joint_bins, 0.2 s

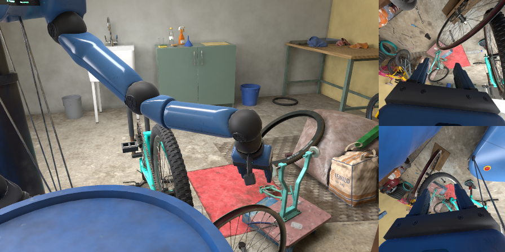R joints -20 -21 121 27 -77 -98, 335 -17 710, 20 55 -81, -84 -33 -43, 60. L joints 8 54 40 -31 -96 99, 685 410 833, -11 50 -86, -95 -32 -7, 60. Torso joints 560. Base. Camera 1033 -220 1270, -64 67 -38, 73 69 -2

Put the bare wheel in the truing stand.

128 128 128 128 128 128 163 129 109 138 127 142 116 163 128 128 128 128
